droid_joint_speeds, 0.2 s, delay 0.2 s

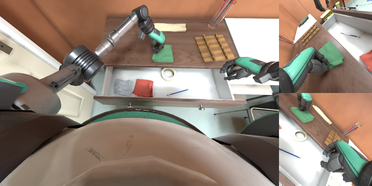R joints 5 121 -42 125 18 -1 82, 374 -393 231, 5 2 -100, 96 28 5, 22, tips 15 28 124, 21 65 125, 4 65 125, -12 66 122, -27 68 109. L joints 56 3 -45 54 67 -74 -62, 547 -51 170, 0 0 -100, 1 100 0, 0, tips 15 -37 126, 21 -52 126, 4 -51 126, -12 -47 122, -28 -49 109. Torso joints 283. Base. Head 6 66. Camera 93 6 642, 33 4 -94, 10 -100 -1

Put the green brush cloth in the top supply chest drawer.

[-0.02, 0.00, 0.01, -0.01, 0.00, 0.00, 0.00, 0.76, 0.000, 0.000, 0.000, 0.000, 0.000, 0.000, 0.000, 0.000, 0.000, 0.000, 0.000, 0.000, 0.000, 0.000, 0.000, 0.05, -0.01, 0.02, 0.04, 0.01, -0.08, 0.12, 1.00, 0.000, 0.000, 0.000, 0.000, 0.000, 0.000, 0.000, 0.000, 0.000, 0.000, 0.000, 0.000, 0.000, 0.000, 0.000, 0.000, 0.000, 0.000, 0.00, 0.00, 0.00]
